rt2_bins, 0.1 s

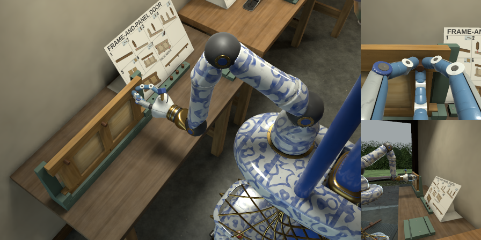R 596 173 247, 100 6 -1, 5 -87 -49, 8, tips 0 -12 145, 9 5 145, -11 6 146. Base. Camera -23 717 1242, 35 -45 -82, -79 -62 0

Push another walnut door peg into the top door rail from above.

0 128 128 128 128 129 128 255 128 117 135 141 135 139 115 137 139 128 128 128
